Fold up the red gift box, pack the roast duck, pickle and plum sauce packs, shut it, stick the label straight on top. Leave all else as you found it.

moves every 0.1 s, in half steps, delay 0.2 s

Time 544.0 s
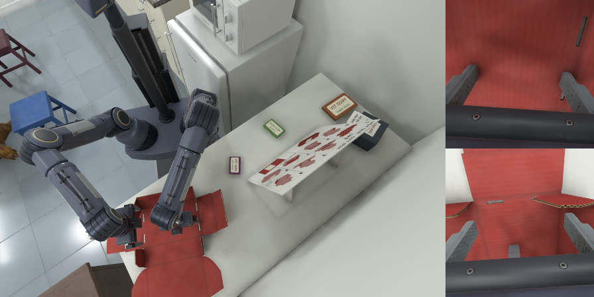C566 R409712269499600503480497598105e353642321 L445729272500600499599500517105e475644340

R502508504498500500467
R502506504500500500500
R501504504
R501502504
R502502502
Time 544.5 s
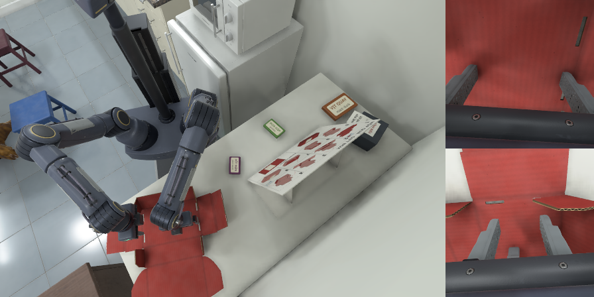C566 R409715270500600500480500598050e353641322 L445729272500600499599500517105e475644340

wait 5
R498500500
hold
hold
hold
R498466484502500500540 L495532505503502496491
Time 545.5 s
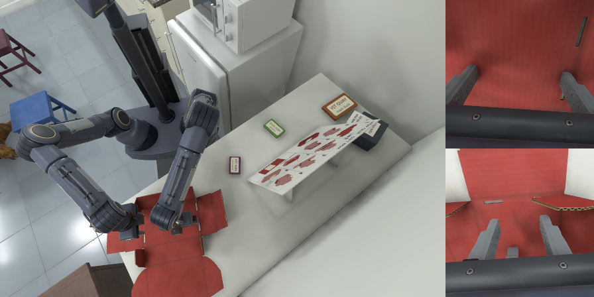C566 R409715270500600500480500598050e353641322 L445729272500600499599500517105e475644340

R497438464504498501540
R496452438508498501540
R495484414510498503540
R499502510498500500540 L500500500500500500500
R504502550494500499534
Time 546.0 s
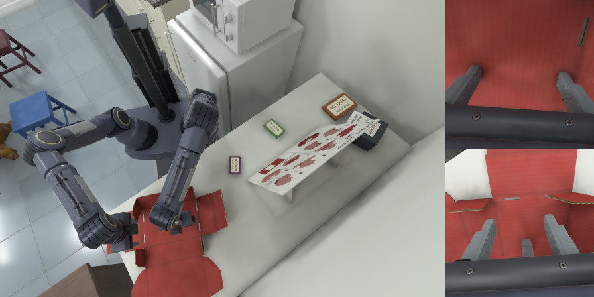C566 R409706258499600505479495598076e359647315 L445729272500600499599500517095e474644340

R498494533
hold
hold
R502502467504500501500 L500508500
R502504433508500501500 L500514500500498498500
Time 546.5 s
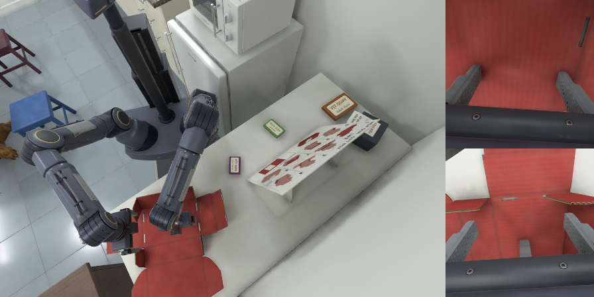C566 R409707264499600503479497598110e356643320 L445729272500600500599500517096e474644340

R501510417510498503500 L502522500502496498500
R500508423508498503500 L502528500501496496500
R500506454 L502530500
hold
hold
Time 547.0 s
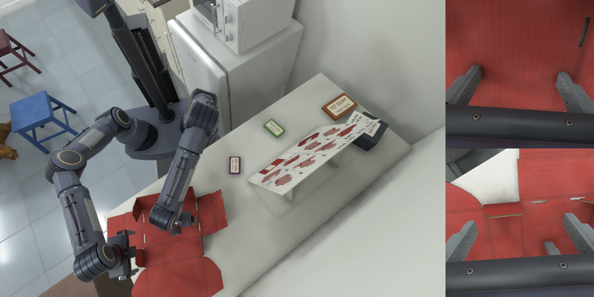C566 R410708247498599510478490597110e370657307 L445729272500600500599500517096e474644340

R500500500
R500504500
R500530500
R498556500
R498570500
